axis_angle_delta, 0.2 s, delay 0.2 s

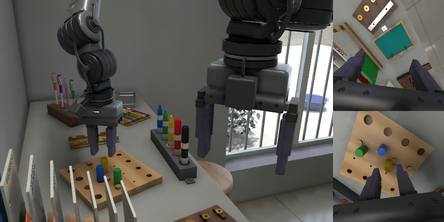R 282 -381 82, 0 0 -100, 25 -97 0, 34. L 463 -13 239, 0 0 -100, 0 100 0, 94. Base. Camera 860 63 442, -85 -40 -34, -43 90 1

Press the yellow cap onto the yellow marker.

right position: 0.0 0.0 -2.2; rotation: -0.49 -0.65 -0.58 0.1
left position: 0.0 0.0 0.0
base: 0.0 0.0 0.0
